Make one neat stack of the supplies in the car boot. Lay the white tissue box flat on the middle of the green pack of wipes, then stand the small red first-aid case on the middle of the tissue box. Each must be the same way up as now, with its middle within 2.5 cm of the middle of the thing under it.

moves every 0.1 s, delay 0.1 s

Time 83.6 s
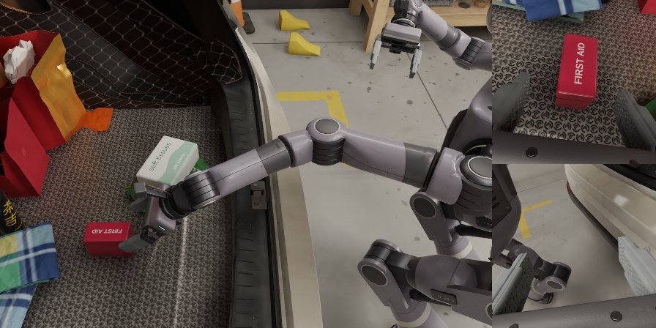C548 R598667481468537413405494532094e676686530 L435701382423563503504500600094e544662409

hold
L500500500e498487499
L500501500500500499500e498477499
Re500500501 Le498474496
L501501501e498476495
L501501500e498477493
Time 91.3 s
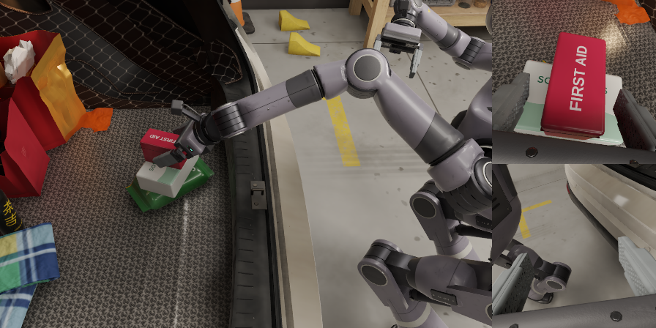C548 R598667481468537413405494532094e676686530 L453685430428564527536500593094e561628423

L513479495
L514478493
L512474487
L509471480
L505474477
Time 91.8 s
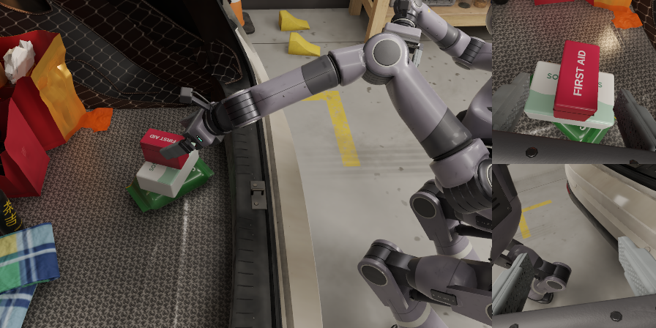C548 R598667481468537413405494532094e676686530 L459673425428563527536500593094e567620424

L502480479
L500489488
L500496496
L499500500
hold
L500499500
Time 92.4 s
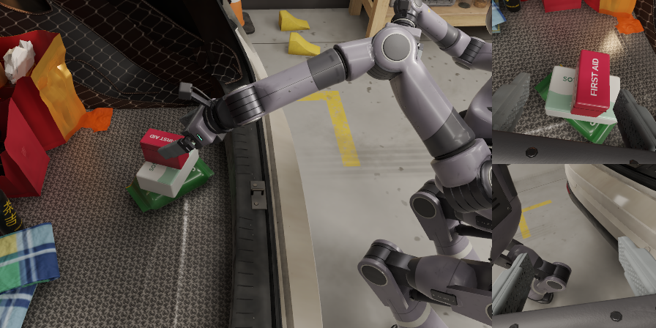C548 R598667481468537413405494532094e676686530 L460666418428564527536501593094e568615420

L499489497
L497479495
L496476494501500500500e499491491
L497480494
L498488496
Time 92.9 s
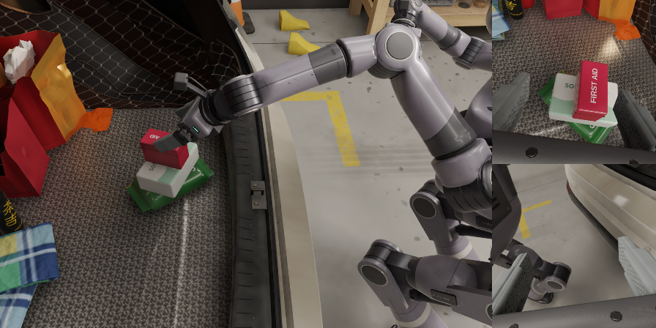C548 R598667481468537413405494532094e676686530 L459657416428563528536500593094e568613418

L499496499
hold
hold
hold
hold
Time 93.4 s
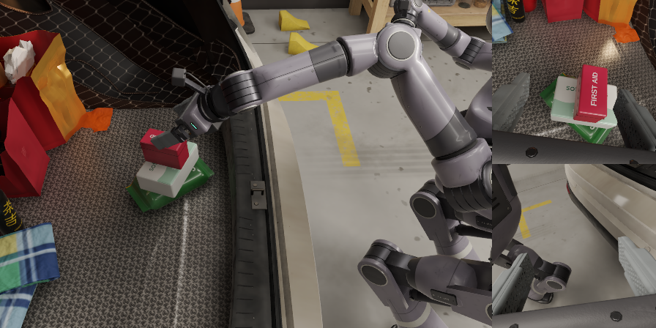C548 R598667481468537413405494532094e676686530 L458655415428563528536500593094e568612417

hold
hold
hold
hold
hold
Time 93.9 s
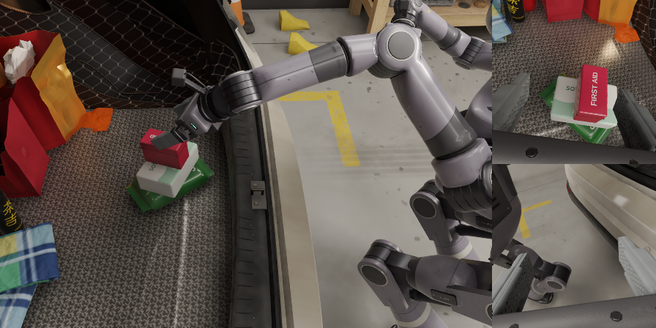C548 R598667481468537413405494532094e676686530 L458655415428563528536500593094e568612417

done
